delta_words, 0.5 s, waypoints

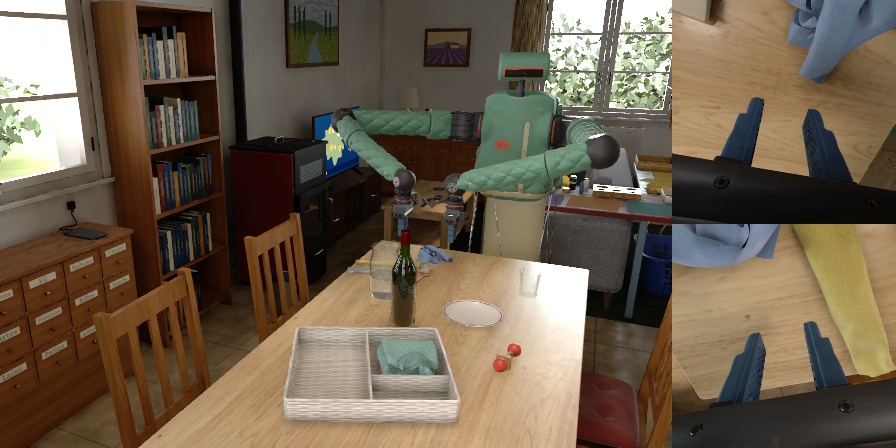R 265 692 2122, 0 100 1, -41 1 -91, 35. L 447 693 2047, 0 100 1, 42 -1 91, 35. Base. Camera 811, 0 30 95, 100 0 0

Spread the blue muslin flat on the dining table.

R right 9 down 1 away 4 cw 1 L right 9 down 1 near 1 cw 1 B500500500
